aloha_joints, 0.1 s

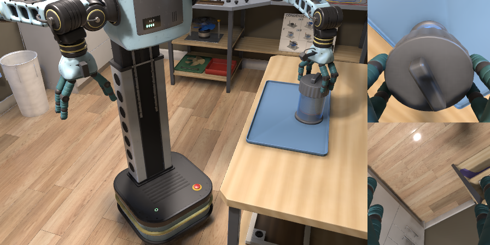R joints -10 109 18 105 110 -92 -70, 407 -414 291, 0 0 -100, 0 100 0, 112, tips 19 -66 131, 19 66 131, -19 66 131, -19 -66 131. L joints 90 51 -95 75 -89 85 -163, 554 331 149, 0 0 -100, -99 12 0, 85, tips 19 51 131, 19 -51 131, -19 -50 132, -19 51 132. Torso joints 711. Base. Camera 1186 -647 752, -68 46 -57, 58 81 -4
[1.569, 0.889, -1.661, 1.312, -1.546, 1.475, -2.836, 0.77, 0.019, 0.051, 0.131, 0.019, -0.051, 0.131, -0.019, -0.050, 0.132, -0.019, 0.051, 0.132, -0.168, 1.898, 0.314, 1.836, 1.918, -1.613, -1.220, 1.00, 0.019, -0.066, 0.131, 0.019, 0.066, 0.131, -0.019, 0.066, 0.131, -0.019, -0.066, 0.131, 0.711, 0.000, 0.000, 0.000]

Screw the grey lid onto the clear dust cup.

[1.570, 0.888, -1.660, 1.311, -1.543, 1.480, -2.824, 0.64, 0.018, 0.045, 0.132, 0.019, -0.041, 0.131, -0.018, -0.040, 0.132, -0.018, 0.041, 0.132, -0.168, 1.900, 0.315, 1.835, 1.920, -1.613, -1.220, 1.00, 0.019, -0.066, 0.131, 0.019, 0.066, 0.131, -0.019, 0.066, 0.131, -0.019, -0.066, 0.131, 0.710, 0.000, 0.000, 0.000]
